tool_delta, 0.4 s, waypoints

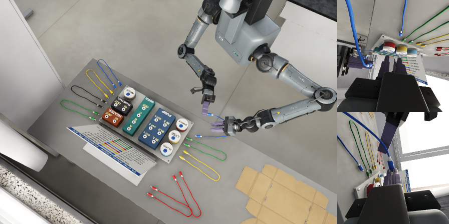R 258 1345 628, -20 0 -98, 0 -100 0, 4. L 305 1362 546, -81 57 14, -17 0 -99, 21. Base. Camera 2249, 4 91 42, 100 -4 0

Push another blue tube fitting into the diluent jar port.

R500500500500500500496 L563517539497500497500 B500500500
